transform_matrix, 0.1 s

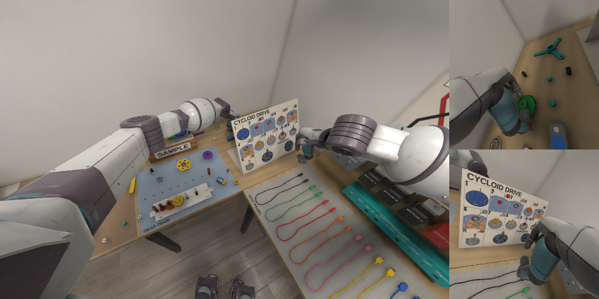R 546 -230 229, 0 0 -100, 100 0 0, 10, tips 24 37 133, 26 80 135, 9 54 93. L 917 74 8, -1 0 -100, -93 38 1, 19, tips 24 -31 134, 25 -86 135, 9 -54 93. Base. Head 9 50. Camera 124 11 710, 64 10 -76, 15 -99 0
right matrix: -0.004 1.000 0.001 0.546 1.000 0.004 0.001 -0.230 0.001 0.001 -1.000 0.229; gripper: 0.010; thumb: 0.024 0.037 0.133; index: 0.026 0.080 0.135; middle: 0.009 0.054 0.093
left matrix: -0.380 -0.925 -0.008 0.917 -0.925 0.380 -0.002 0.074 0.005 0.007 -1.000 0.008; gripper: 0.019; thumb: 0.024 -0.031 0.134; index: 0.025 -0.086 0.135; middle: 0.009 -0.054 0.093
base: 0.000 0.000 0.000
head: 0.150 0.871

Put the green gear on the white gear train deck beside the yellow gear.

right matrix: -0.004 1.000 0.001 0.546 1.000 0.004 0.001 -0.230 0.001 0.001 -1.000 0.228; index: 0.026 0.079 0.135
left matrix: -0.380 -0.925 -0.006 0.917 -0.925 0.380 0.000 0.074 0.002 0.006 -1.000 0.002
